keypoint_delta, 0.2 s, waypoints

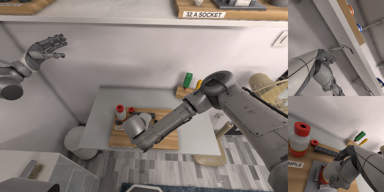R -6 689 346, 0 100 -1, 45 1 89, 52, tips 13 14 134, 26 82 135, 7 84 135, -11 46 60. L -332 277 491, 94 -10 33, 33 3 -94, 104, tips 9 10 133, 25 -112 135, 7 -113 135, -11 -113 131. Camera 817, 0 77 64, 100 0 0

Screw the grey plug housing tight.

R501498501536501480460499524t499492500i500509500m500508500r500498504 L501499499500501500500501500
